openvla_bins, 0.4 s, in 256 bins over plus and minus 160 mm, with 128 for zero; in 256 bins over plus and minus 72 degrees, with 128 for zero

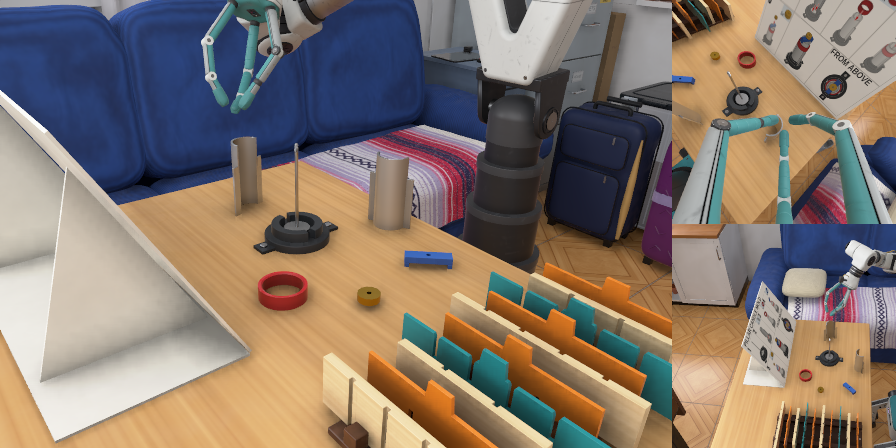R -148 -178 867, -16 97 -16, -87 -7 49, 18, tips 0 -16 199, 13 7 199, -13 8 199. Camera 391, 2 -90 -44

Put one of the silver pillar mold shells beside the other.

127 137 131 129 129 129 31 128 128 128 128 128 128 128 128 128
